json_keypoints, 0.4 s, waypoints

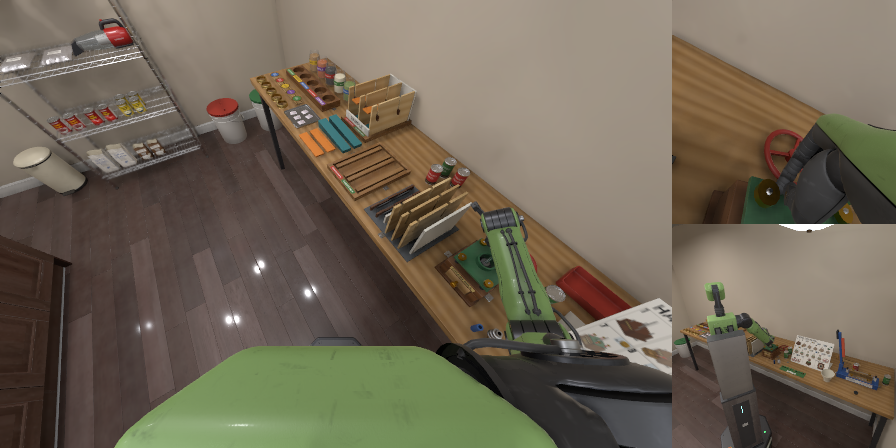R 461 -517 127, -1 0 -100, 22 -97 0, 0, tips 9 50 115, 17 50 122, 7 45 63, -10 43 56. Base. Head 0 58. Camera 119 -2 803, 53 0 -85, 0 -100 0
{"arm": {"points": [462.3, -516.3, 246.6, 458.3, -507.0, 126.6, 462.8, -526.5, 126.6], "thumb": [8.9, 49.7, 114.8], "index": [17.1, 50.3, 122.2], "middle": [6.8, 44.6, 63.3], "ring": [-10.0, 42.8, 55.8]}, "base": [0.0, 0.0, 0.000], "head": [0.000, 1.011]}

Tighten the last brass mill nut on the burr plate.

{"arm": {"points": [463.1, -514.1, 246.8, 455.8, -491.1, 126.9, 466.9, -537.7, 126.8], "thumb": [13.5, 16.9, 121.7], "index": [18.4, 77.4, 129.1], "middle": [6.3, 43.5, 73.8], "ring": [-9.9, 40.0, 66.0]}, "base": [0.2, 0.0, 0.001]}
